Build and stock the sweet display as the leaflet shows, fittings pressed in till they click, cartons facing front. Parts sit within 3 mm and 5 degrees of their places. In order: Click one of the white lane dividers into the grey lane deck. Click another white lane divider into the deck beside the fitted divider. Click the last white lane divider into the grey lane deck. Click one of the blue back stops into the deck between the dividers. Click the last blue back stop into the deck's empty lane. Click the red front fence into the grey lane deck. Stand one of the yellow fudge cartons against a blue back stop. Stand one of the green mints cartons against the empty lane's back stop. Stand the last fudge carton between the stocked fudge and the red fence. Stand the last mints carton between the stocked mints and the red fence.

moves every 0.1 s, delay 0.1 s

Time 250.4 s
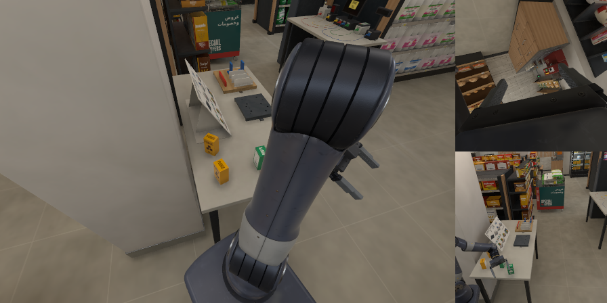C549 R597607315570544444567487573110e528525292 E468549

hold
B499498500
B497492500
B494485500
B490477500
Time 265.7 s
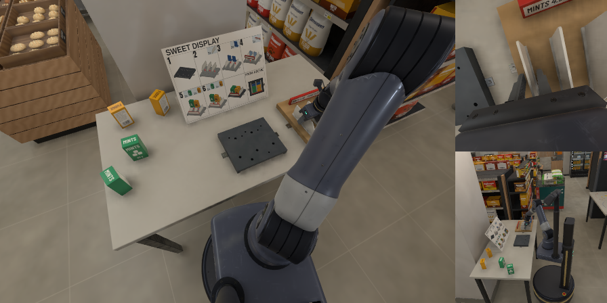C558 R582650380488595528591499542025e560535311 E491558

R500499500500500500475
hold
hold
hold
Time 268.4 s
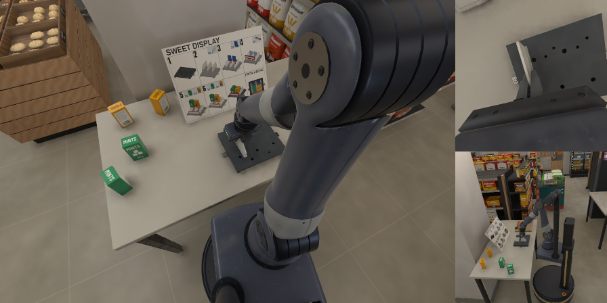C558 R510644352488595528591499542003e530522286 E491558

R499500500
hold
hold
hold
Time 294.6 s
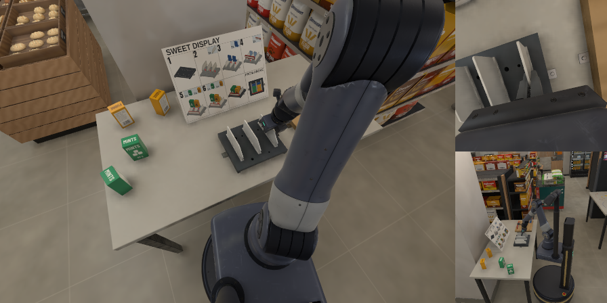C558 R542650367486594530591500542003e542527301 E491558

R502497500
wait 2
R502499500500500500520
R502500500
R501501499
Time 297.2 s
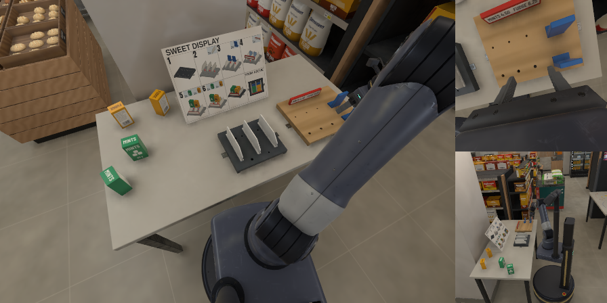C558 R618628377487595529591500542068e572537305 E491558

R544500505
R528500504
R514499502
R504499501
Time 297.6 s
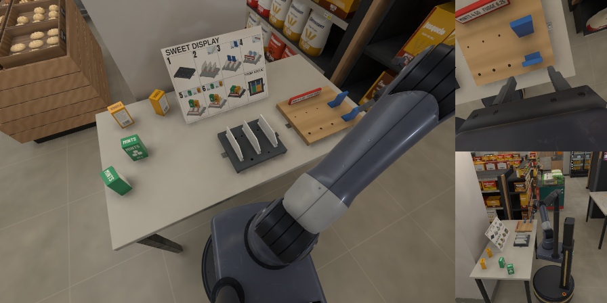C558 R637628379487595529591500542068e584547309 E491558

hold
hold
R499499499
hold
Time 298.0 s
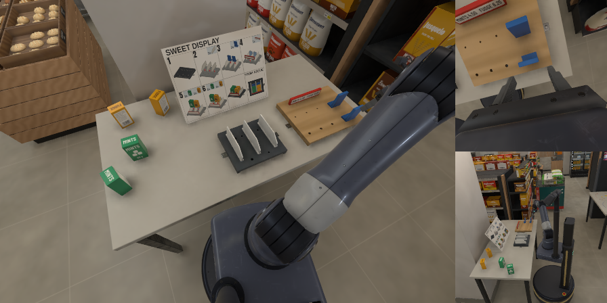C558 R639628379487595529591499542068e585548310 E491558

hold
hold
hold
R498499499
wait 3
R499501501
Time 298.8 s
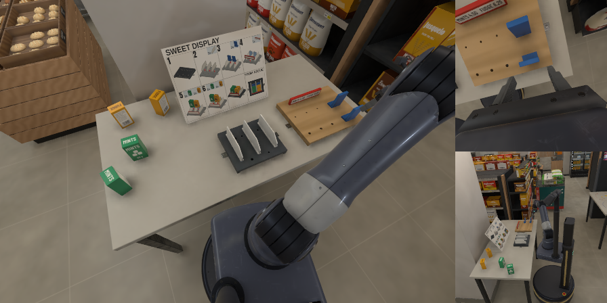C558 R638628379487595529591499542068e585548309 E491558

R498504503
R496510507
R494516510501500500500
R493519512
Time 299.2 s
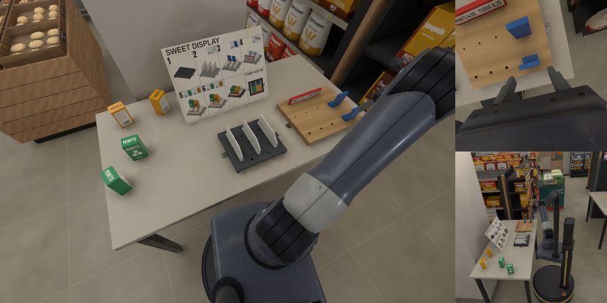C558 R637631381487595529591499542068e585549311 E491558

R493518512
R495513509
R497506504
R499501501
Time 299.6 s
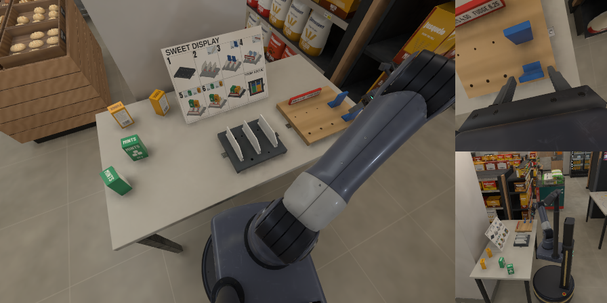C558 R635638386487595530591499542068e585552314 E491558

hold
hold
R499500499500500500460
R499500499500500500460
R500499499500500500460
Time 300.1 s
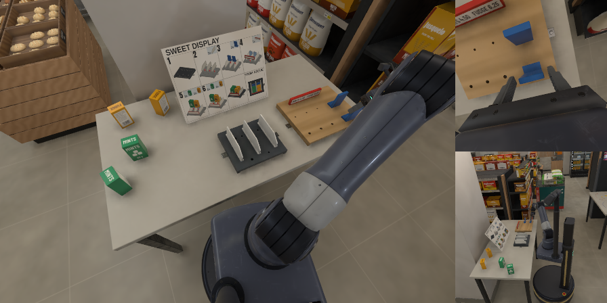C558 R635638386487595530591499542064e586553315 E491558

R500499499500500500460
R499499499500500499490
R499499499501500499490
R499499499500500500490
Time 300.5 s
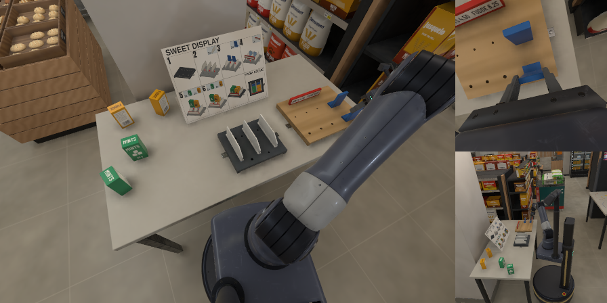C558 R635638386488595530591499542049e585552314 E491558

hold
R500499500500500500500
hold
hold
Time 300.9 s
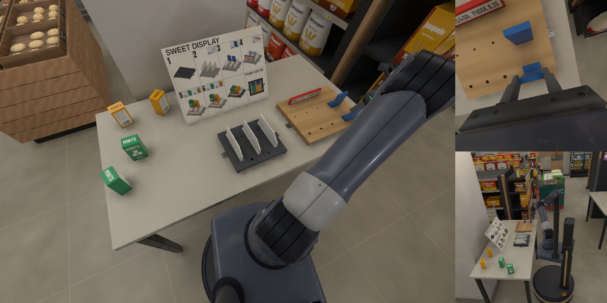C558 R635638386488595530591499542049e585552314 E491558

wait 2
R499495499
R499489499
R498476499
R495465498
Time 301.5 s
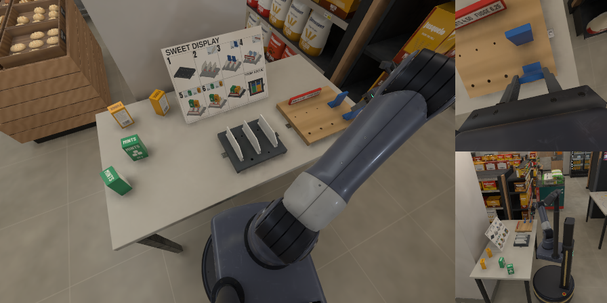C558 R635635386488595530591499542049e585552314 E491558

R483460496
R470464493
R454475490
R443487487
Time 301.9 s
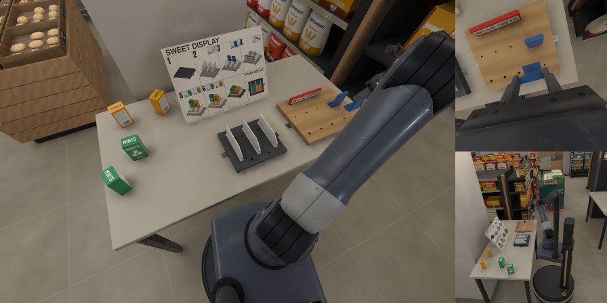C558 R626620384488595530591498542049e578543309 E491558

R439495485
R437498485
R436499485
R437499485
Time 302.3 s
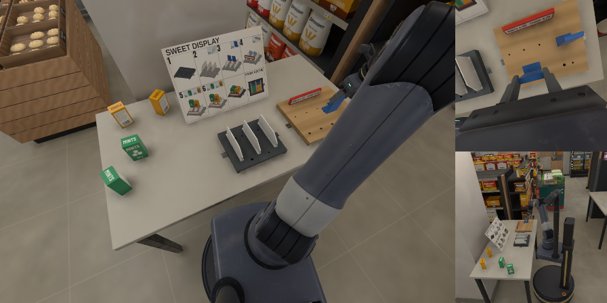C558 R599618378488595530591498542049e562531300 E491558

R437499486
R438499486
R438499486
R438499486
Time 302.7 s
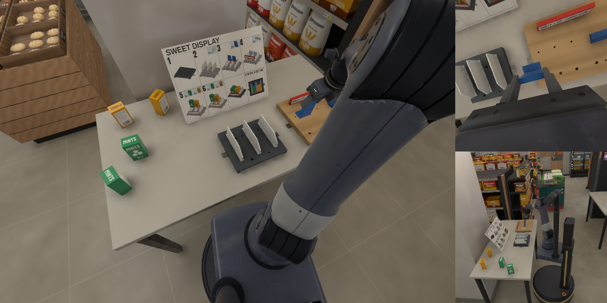C558 R572618372488595530591498541049e548524290 E491558

R438499486
R437499486
R438499486
R439499486
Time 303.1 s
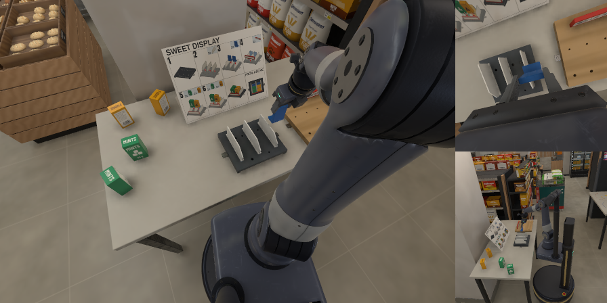C558 R545618366488595530591498541049e538520279 E491558

R440499487
R444500488
R457501490
R472504494
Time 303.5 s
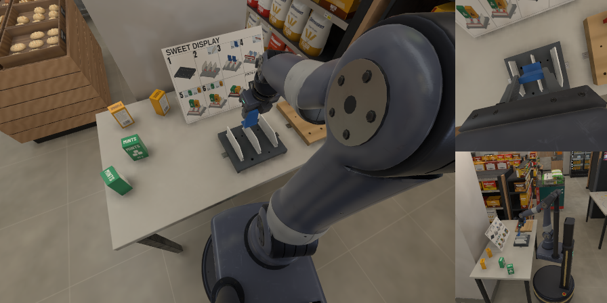C558 R520618360488595530591498542049e535520272 E491558

R486514498
R495525500
R500530500500500501500
R501529500
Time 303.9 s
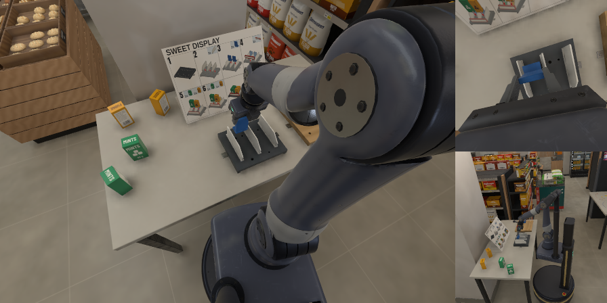C558 R515626359487595530591499542049e534520275 E491558

R501522500
R501512500
R501504499
hold
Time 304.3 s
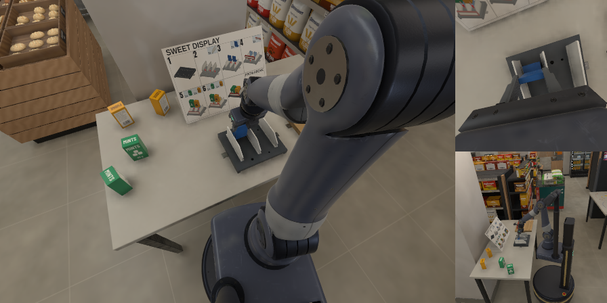C558 R515634359487595530591500542049e533521281 E491558

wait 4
R501499501
R502499501
hold
hold
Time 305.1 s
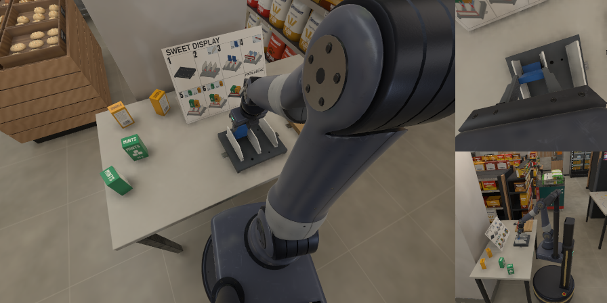C558 R515634360487595530591499542049e533521282 E491558

R500500499
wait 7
R500501500
R500502499
R500504499
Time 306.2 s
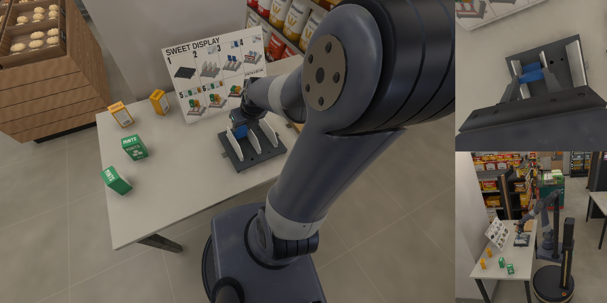C558 R515634359487595530591499542049e533521282 E491558

R500504499
R500505500
R501506500
R501508500
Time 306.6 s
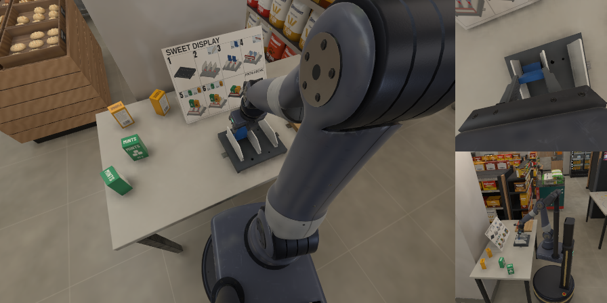C558 R515637359487595530591499542049e532521283 E491558

R501508500
R500508500
R500511500
R500514500
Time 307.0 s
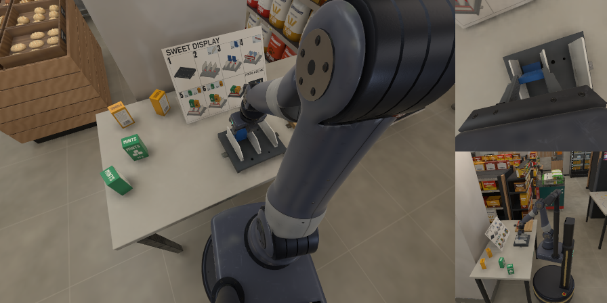C558 R515639360487594530591499542049e532522286 E491558

R501516500
R501517500
R501516500
R501510500
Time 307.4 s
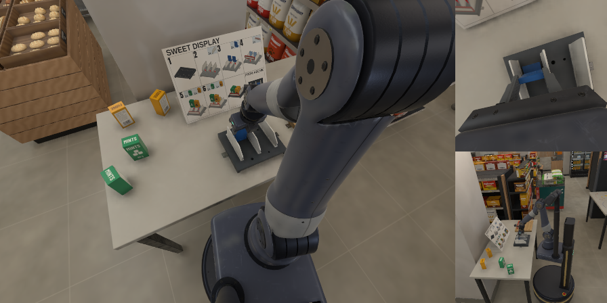C558 R515639360486594531591500542049e532522287 E491558

R501504500
R501500500
R501498500
R501497500
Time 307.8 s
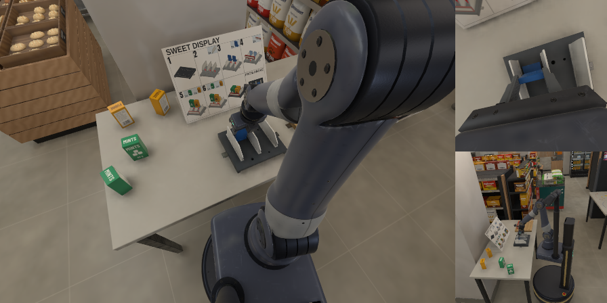C558 R515638359486594531591500542049e532522285 E491558

hold
hold
R501499500499500499517
R501500500
R501501500
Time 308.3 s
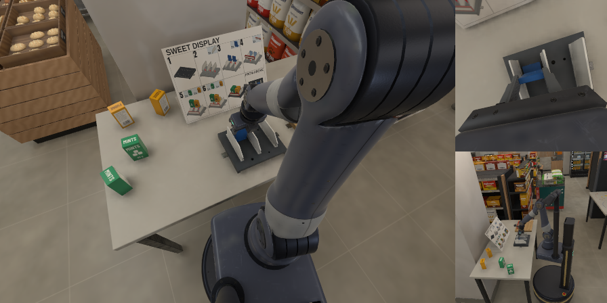C558 R515639359487594531591500542049e532522285 E491558

R501501499499500500500
R500496499
R500490499
R501479500
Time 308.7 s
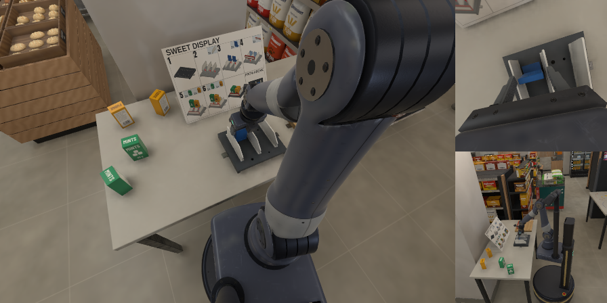C558 R515638359487595530591500542066e532522285 E491558

R502470501
R509470503500500500503
R518476506
R533487512
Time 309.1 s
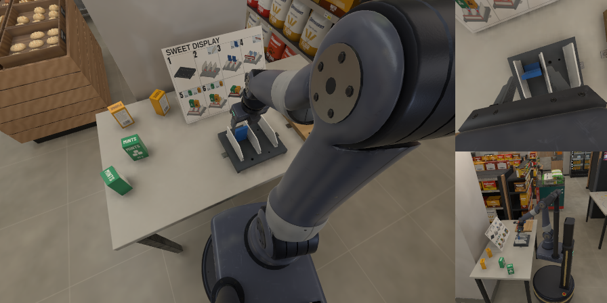C558 R517627360487595530591500542069e534520277 E491558

R546495517
R555499520
R557500520
R559501520
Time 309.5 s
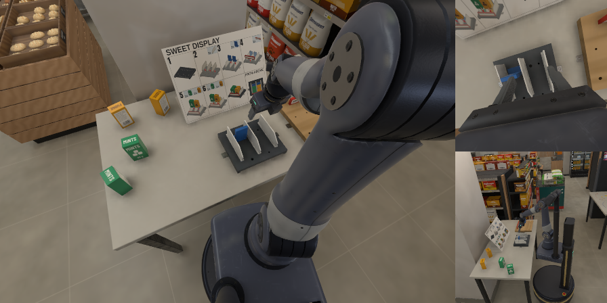C558 R534624366486595530591500542069e536521280 E491558

R559501520
R559501520
R558500521
R558500521
